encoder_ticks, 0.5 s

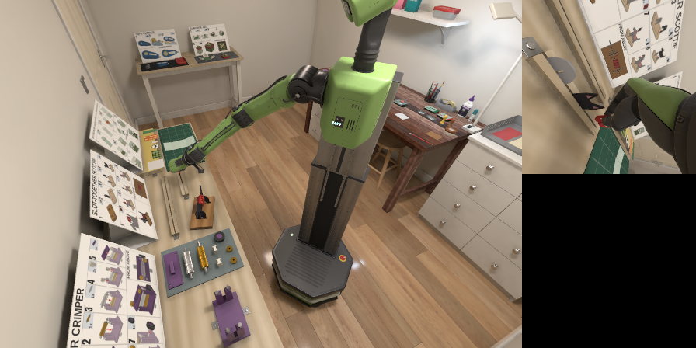R joints -12 54 53 -35 38, 254 -753 64, -38 -51 -78, 80 -61 1, 0, tips 15 41 124, 17 54 126, 6 44 64, -10 41 57. Torso joints 861. Base. Camera 867 105 940, -63 -36 -69, -49 87 0
1915,2658,2647,1646,2484,0,15,41,124,17,54,126,6,44,64,-10,41,57,861,0,0,2048

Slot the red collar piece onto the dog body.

1922,2652,2638,1651,2476,0,17,51,121,18,44,122,6,45,63,-10,42,56,881,0,0,2048
